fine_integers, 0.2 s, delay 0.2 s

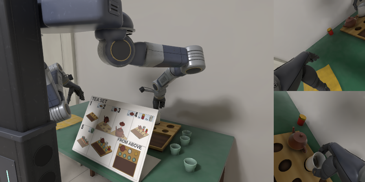R 590 -200 87, 0 0 -100, 95 31 0, 47, tips 15 16 124, 24 78 126, 6 78 125, -10 42 56, -22 41 51. L 422 289 156, 0 0 -100, -98 17 0, 96, tips 15 12 123, 21 -106 124, 4 -106 125, -13 -107 122, -28 -104 102. Base. Camera -430 -507 470, 90 39 -22, 40 -92 0
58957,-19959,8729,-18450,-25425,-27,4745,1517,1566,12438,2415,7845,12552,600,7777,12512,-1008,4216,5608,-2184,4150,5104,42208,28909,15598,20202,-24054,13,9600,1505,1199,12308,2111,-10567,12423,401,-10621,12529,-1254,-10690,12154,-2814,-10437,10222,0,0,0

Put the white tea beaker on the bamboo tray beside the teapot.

58894,-19974,7365,-18449,-25432,-12,3277,1711,4193,11927,2268,6429,12345,585,6475,12193,-1038,4202,5605,-2144,4150,5096,42199,28896,15601,20202,-24054,-2,9600,1504,1199,12308,2110,-10567,12423,401,-10621,12530,-1255,-10690,12154,-2815,-10437,10222,0,2,1
